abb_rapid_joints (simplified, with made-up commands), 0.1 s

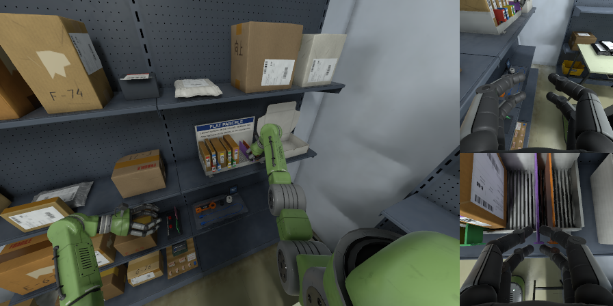R joints 23 38 44 28 42 -100 99, 736 -424 1113, 50 0 -87, 0 -100 0, 9, tips 18 -12 146, 18 13 146, -18 13 146, -18 -12 146. L joints 18 13 30 65 120 -138 64, 566 119 1062, 10 -89 -45, -99 -11 0, 36, tips 18 26 147, 18 -26 146, -18 -26 146, -18 26 146. Torso joints 787. Base. Head -22 35. Camera 117 -33 1651, 76 -30 -58, -37 -93 0
T_ROB_R: MoveAbsJ [23.2,38.5,44.5,28.2,42.4,-100.1,99.4], v10, fine, tool0;
T_ROB_R: g_MoveTo 9.1;
T_ROB_R: Set_thumb [18.2,-12.5,146.2];
T_ROB_R: Set_index [18.4,12.6,146.3];
T_ROB_R: Set_middle [-18.4,12.7,146.3];
T_ROB_R: Set_ring [-18.4,-12.4,146.3];
T_ROB_L: MoveAbsJ [17.6,12.8,30.5,65.4,119.7,-137.7,64.4], v10, fine, tool0;
T_ROB_L: g_MoveTo 36.4;
T_ROB_L: Set_thumb [18.4,26.3,146.8];
T_ROB_L: Set_index [18.4,-26.1,146.3];
T_ROB_L: Set_middle [-18.4,-26.0,146.4];
T_ROB_L: Set_ring [-18.4,26.1,146.2];
Set_torso [787.2];
Set_base [0.0,0.0,0.0];
Set_head [-21.5,35.3];

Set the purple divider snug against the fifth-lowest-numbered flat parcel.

T_ROB_R: MoveAbsJ [23.3,38.3,43.5,28.3,41.8,-98.7,98.5], v60, fine, tool0;
T_ROB_R: Set_thumb [18.2,-12.7,146.3];
T_ROB_R: Set_index [18.4,12.9,146.5];
T_ROB_R: Set_middle [-18.4,13.2,146.4];
T_ROB_R: Set_ring [-18.4,-12.7,146.5];
T_ROB_L: g_MoveTo 36.6;
T_ROB_L: Set_thumb [18.4,26.4,146.8];
T_ROB_L: Set_index [18.4,-26.2,146.2];
T_ROB_L: Set_middle [-18.4,-25.9,146.4];
T_ROB_L: Set_ring [-18.4,26.3,146.2];
